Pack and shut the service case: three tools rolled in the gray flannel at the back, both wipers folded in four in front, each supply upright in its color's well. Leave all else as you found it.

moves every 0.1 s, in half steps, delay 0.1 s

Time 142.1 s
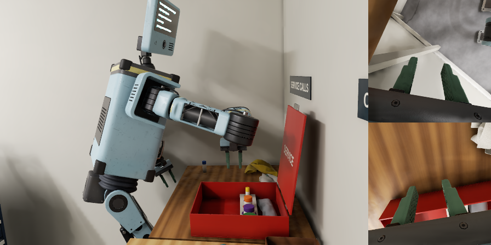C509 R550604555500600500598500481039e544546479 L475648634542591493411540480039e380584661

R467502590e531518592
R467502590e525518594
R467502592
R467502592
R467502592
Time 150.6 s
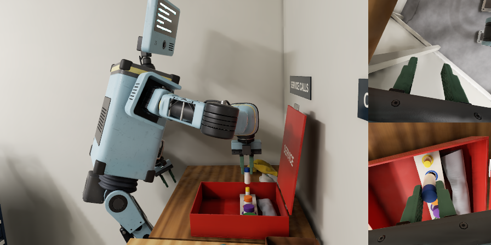C509 R557600518500600500598500481021e523533451 L475648634542590493411540480039e380584661

R497546484500500500497
R498542496500500500500
R500532500
R502520500
R500512500
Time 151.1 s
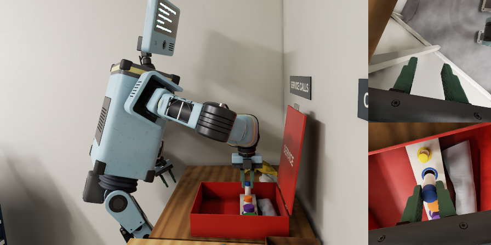C509 R556612514500600500598500481021e521534450 L475648634542591493411540480039e380585661

hold
hold
hold
R500502502
R500504502
R500506502
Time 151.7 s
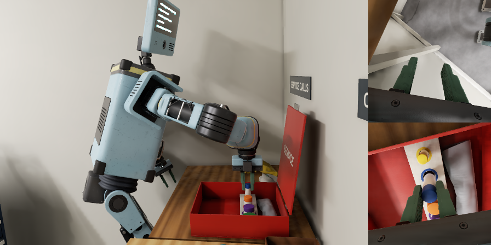C509 R556613514500600500598500481021e521535450 L475648634542591493411540480039e380584661

R500506502
R500508500
R500508500
R500506500
R500506500
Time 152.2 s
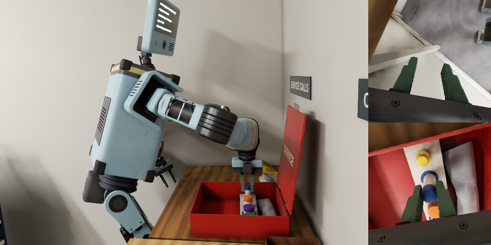C509 R556615514500600500598500481021e521536450 L475648634542591493411540480039e380585661

hold
hold
hold
R500504500e502494500
R500510500
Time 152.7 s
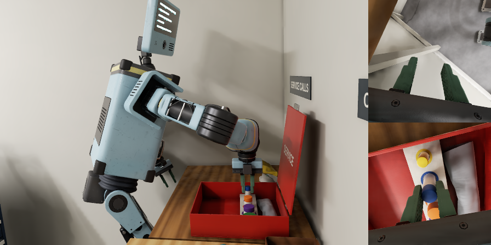C509 R556616514500600500598500481021e522536451 L475648634542591493411540480039e380584661

R500514500502500500497
R498520500
R500516500
R500512502
hold
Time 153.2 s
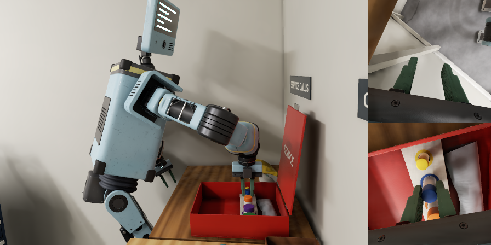C509 R556620514500600501598501481021e522537451 L475649634542591493411540480039e380584661

R500502500
hold
hold
R500500500500500500515
hold
hold
